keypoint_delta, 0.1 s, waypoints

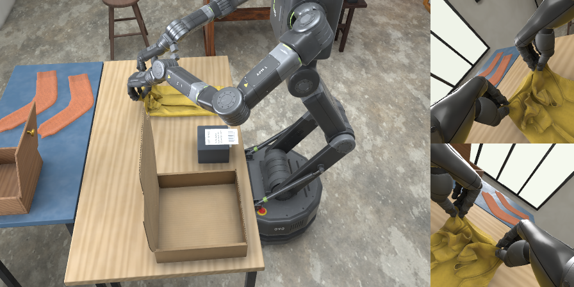R -282 1003 1329, -18 97 -16, -97 -21 -16, 0, tips 16 39 124, 21 51 126, 2 48 125, -12 47 121, -28 49 109. L -287 993 1197, -16 98 7, 88 18 -43, 0, tips 16 -37 123, 21 -49 125, 3 -45 124, -13 -47 121, -27 -49 109. Base. Camera 1088, 0 73 69, 100 0 0

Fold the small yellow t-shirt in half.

R526478500491498500491497500t504538479i498476488m503491495r500501500l500500500 L541480500480498499480495499t504465481i497522488m502507495l500499500 B500500500
